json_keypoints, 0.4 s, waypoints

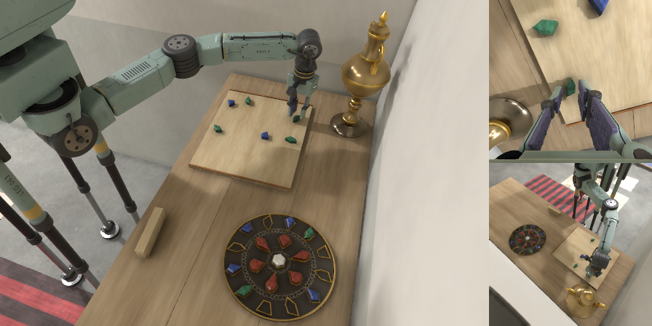R 655 521 50, 0 0 -100, -98 18 0, 27. Base. Camera 862 -341 794, -28 59 -76, 90 43 0
{"arm": {"points": [655.5, 521.3, 170.2, 678.5, 516.7, 50.1, 632.1, 525.1, 50.2]}, "base": [0.0, 0.0, 0.000]}

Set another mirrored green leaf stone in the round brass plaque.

{"arm": {"points": [655.8, 519.8, 155.9, 678.9, 515.4, 35.9, 632.6, 524.0, 35.9]}}
